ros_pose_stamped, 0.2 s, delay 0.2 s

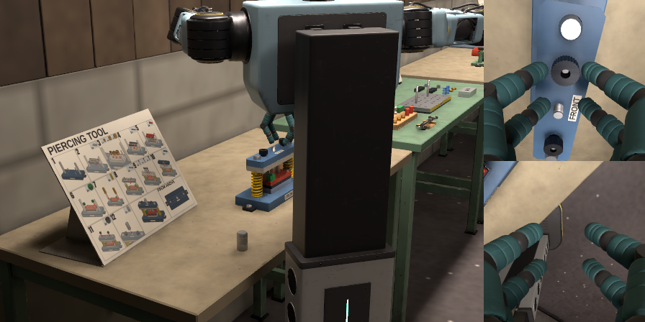R 363 -241 298, 0 0 -100, -1 -100 0, 34, tips 19 -25 131, 19 25 131, -19 25 131, -19 -25 131. L 427 -42 164, -1 1 -100, -64 -77 0, 27, tips 19 22 131, 19 -21 131, -19 -21 131, -19 21 131. Base. Camera -1292 521 665, 92 -24 -30, -25 -97 -1
right_pose: {position: {x: 0.3631, y: -0.2413, z: 0.2982}, orientation: {x: 1.000, y: -0.003, z: -0.001, w: 0.001}}
right_gripper: {position: 0.0340}
right_thumb: {thumb_x: 0.0186, thumb_y: -0.0254, thumb_z: 0.1310}
right_index: {index_x: 0.0186, index_y: 0.0247, index_z: 0.1311}
right_middle: {middle_x: -0.0186, middle_y: 0.0248, middle_z: 0.1310}
right_ring: {ring_x: -0.0186, ring_y: -0.0246, ring_z: 0.1307}
left_pose: {position: {x: 0.4269, y: -0.0421, z: 0.1643}, orientation: {x: -0.940, y: 0.341, z: 0.004, w: 0.002}}
left_gripper: {position: 0.0269}
left_thumb: {thumb_x: 0.0188, thumb_y: 0.0218, thumb_z: 0.1310}
left_index: {index_x: 0.0186, index_y: -0.0213, index_z: 0.1306}
left_middle: {middle_x: -0.0186, middle_y: -0.0208, middle_z: 0.1311}
left_ring: {ring_x: -0.0186, ring_y: 0.0210, ring_z: 0.1310}
base: {forward: 0.0000, left: 0.0000, turn_left: 0.000}

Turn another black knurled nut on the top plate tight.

right_pose: {position: {x: 0.3630, y: -0.2412, z: 0.2983}, orientation: {x: 1.000, y: -0.003, z: -0.001, w: 0.002}}
right_gripper: {position: 0.0342}
right_thumb: {thumb_x: 0.0185, thumb_y: -0.0255, thumb_z: 0.1310}
right_index: {index_x: 0.0186, index_y: 0.0244, index_z: 0.1310}
right_middle: {middle_x: -0.0186, middle_y: 0.0249, middle_z: 0.1309}
right_ring: {ring_x: -0.0186, ring_y: -0.0248, ring_z: 0.1307}
left_pose: {position: {x: 0.4233, y: -0.0587, z: 0.1642}, orientation: {x: -0.983, y: -0.184, z: 0.004, w: 0.005}}
left_gripper: {position: 0.0267}
left_thumb: {thumb_x: 0.0188, thumb_y: 0.0217, thumb_z: 0.1310}
left_index: {index_x: 0.0186, index_y: -0.0211, index_z: 0.1305}
left_middle: {middle_x: -0.0186, middle_y: -0.0210, middle_z: 0.1312}
left_ring: {ring_x: -0.0186, ring_y: 0.0209, ring_z: 0.1311}
